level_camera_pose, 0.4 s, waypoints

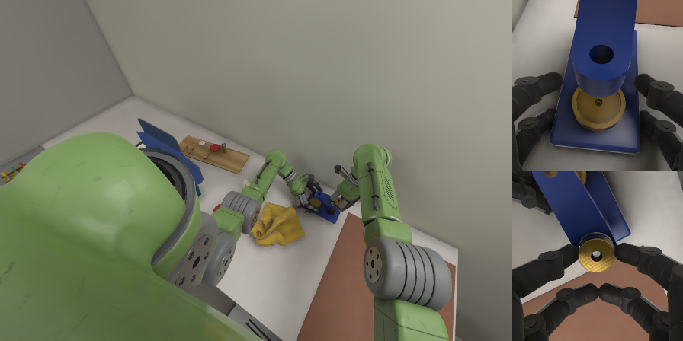R 320 674 375, 0 100 0, 87 0 49, 29, tips 18 -22 146, 18 22 146, -18 8 141, -18 -7 141. L 249 758 431, 69 62 -37, -47 0 -88, 59, tips 18 38 147, 18 -37 146, -18 -44 147, -18 44 147. Base. Head 39 51. Camera 1646, 0 78 62, 100 0 0
R580668344500600500587500549029t500500500i500500500m500500500r500500500 L562690358569562463453500412059t500500500i500500500m500500500r500500500 B500500500 E500500

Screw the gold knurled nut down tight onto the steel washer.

R580668344500600500587500549039t500495501i500505501m500518505r500482505 L562689358569562463453500412059m500543488r500456488
